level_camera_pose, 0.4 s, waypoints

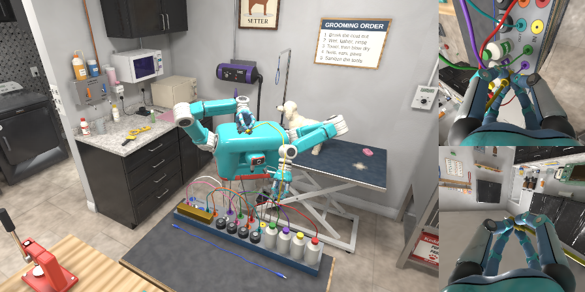R 111 471 997, 1 15 -99, 82 -57 -8, 7, tips 0 -5 122, 16 0 122, 0 15 122, -6 0 123. L 273 789 935, -18 86 -48, -40 38 84, 4, tips 0 5 122, 16 0 122, 0 -12 122, -4 0 122. Base. Camera 1923, 0 48 88, 100 1 0
R528618499501515401582443492007t500500500i500500500m500500500r500500500 L568697484482586452460538584004t500500500i500500500m500500500r500500500 B500500500

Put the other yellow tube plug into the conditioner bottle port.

R536643499504538407552420470000t500508496i488498494m502489494r514500491 L582707477478588457469535588000t500471473i459500460m500540460r538500456
